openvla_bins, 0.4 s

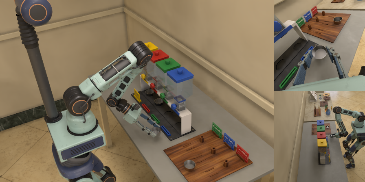R 96 215 1660, 79 61 11, -33 58 -75, 56. Base. Camera 1945, -8 -82 -57

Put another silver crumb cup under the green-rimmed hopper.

114 91 179 123 81 97 98 128 128 128
